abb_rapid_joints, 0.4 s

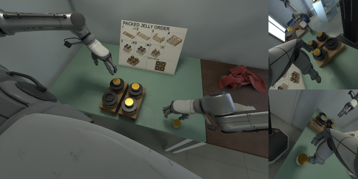R joints 85 48 -127 125 20 -9 41, 404 -45 69, 0 1 -100, -16 99 1, 53, tips 13 16 134, 25 86 136, 7 85 135, -11 44 71. L joints 22 93 -32 121 122 -59 -67, 438 396 181, 0 0 -100, 0 100 0, 104, tips 9 10 133, 25 -108 136, 7 -113 135, -11 -44 71. Torso joints 782. Base. Head 28 57. Camera 117 35 667, 48 26 -84, 47 -88 0
T_ROB_R: MoveAbsJ [85.1,47.6,-127.2,125.4,20.2,-9.4,40.6], vmax, fine, tool0;
T_ROB_R: g_MoveTo 52.8;
T_ROB_R: Set_thumb [13.0,16.5,134.3];
T_ROB_R: Set_index [25.3,85.5,135.8];
T_ROB_R: Set_middle [7.3,85.4,135.3];
T_ROB_R: Set_ring [-10.6,43.6,70.9];
T_ROB_L: MoveAbsJ [21.8,93.3,-32.3,120.8,122.0,-59.1,-67.2], vmax, fine, tool0;
T_ROB_L: g_MoveTo 103.7;
T_ROB_L: Set_thumb [8.7,10.2,133.0];
T_ROB_L: Set_index [25.4,-108.3,136.1];
T_ROB_L: Set_middle [7.0,-112.5,135.4];
T_ROB_L: Set_ring [-11.0,-43.6,71.5];
Set_torso [781.8];
Set_base [0.0,0.0,0.0];
Set_head [28.3,57.0];

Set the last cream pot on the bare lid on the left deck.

T_ROB_R: MoveAbsJ [86.0,48.3,-132.8,123.0,19.1,-2.7,35.5], vmax, fine, tool0;
T_ROB_R: g_MoveTo 52.6;
T_ROB_R: Set_thumb [12.7,15.9,134.4];
T_ROB_R: Set_index [25.3,85.3,135.8];
T_ROB_R: Set_middle [7.3,85.2,135.3];
T_ROB_R: Set_ring [-10.6,43.7,70.5];
T_ROB_L: MoveAbsJ [21.8,93.3,-32.3,120.7,122.1,-59.1,-67.3], vmax, fine, tool0;
T_ROB_L: Set_thumb [8.9,10.3,133.1];
T_ROB_L: Set_index [25.7,-112.3,134.6];
T_ROB_L: Set_middle [7.0,-112.7,135.4];
T_ROB_L: Set_ring [-11.0,-43.6,71.6];
Set_base [0.2,0.2,0.0];
